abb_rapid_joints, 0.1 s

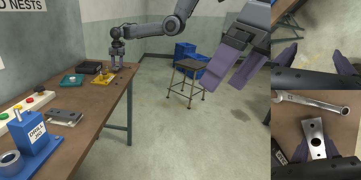R joints 8 15 63 69 -29 -86 -83, 286 -648 30, 3 4 -100, -73 68 0, 42. L joints 3 4 -22 123 35 -111 80, 426 129 250, 21 -22 -95, -98 -2 -21, 94. Torso joints 624. Camera 703 264 364, -47 -76 -46, -86 52 2
T_ROB_R: MoveAbsJ [7.5,14.6,63.4,68.7,-28.6,-85.7,-82.6], vmax, fine, tool0;
T_ROB_R: g_MoveTo 41.8;
T_ROB_L: MoveAbsJ [2.7,4.0,-21.8,122.5,35.4,-110.6,80.1], vmax, fine, tool0;
T_ROB_L: g_MoveTo 94.0;
Set_torso [623.7];

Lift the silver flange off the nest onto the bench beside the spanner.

T_ROB_R: MoveAbsJ [6.8,15.1,62.4,66.3,-27.9,-82.6,-82.5], vmax, fine, tool0;
T_ROB_R: g_MoveTo 55.8;
